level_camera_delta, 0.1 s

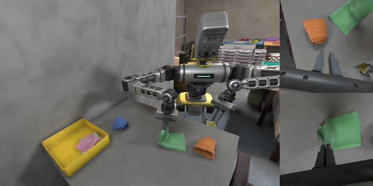R 95 536 594, -11 99 4, 97 11 -22, 2. L 369 507 601, -43 88 -19, -40 0 92, 14. Base. Camera 637, -4 45 89, 100 8 0

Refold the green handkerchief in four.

R513505497501500507501 B500500500
